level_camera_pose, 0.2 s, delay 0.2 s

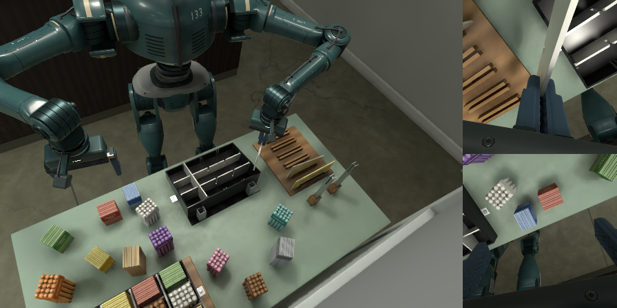R -270 633 328, 0 100 0, -95 0 -32, 110. L 189 781 569, 0 100 0, -96 0 28, 3. Base. Camera 957, 9 83 54, 99 -10 0
R432658332500600500405500468110 L547695392500600500404500528003 B500500500

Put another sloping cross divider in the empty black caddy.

L531695385500600499400500496000
